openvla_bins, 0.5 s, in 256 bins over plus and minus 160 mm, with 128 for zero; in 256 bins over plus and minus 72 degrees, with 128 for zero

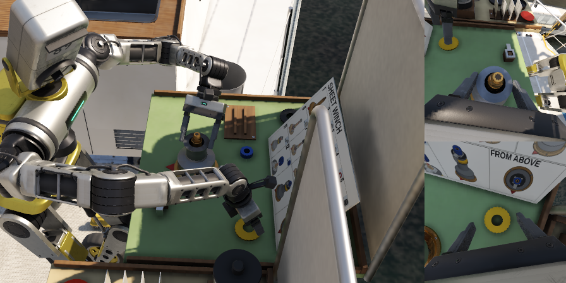R 99 196 1343, 27 52 81, 46 67 -58, 90. L -43 -1 1437, -24 97 6, -95 -25 18, 74. Base. Camera 1184, 3 -67 -74

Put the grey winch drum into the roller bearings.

128 128 128 128 128 128 208 128 135 135 128 128 128 147 128 128 128
